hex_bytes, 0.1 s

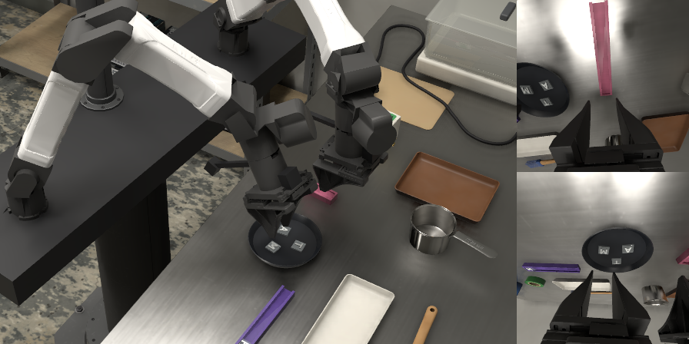R 67 1089 1007, 40 85 -34, 64 1 77, 33. L 165 1092 1131, 9 99 -6, 56 0 83, 44. Camera 1150, 2 69 72, 100 -3 0

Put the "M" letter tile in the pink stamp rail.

84C8098597E880F7F78F57FE8018777F980D81569D
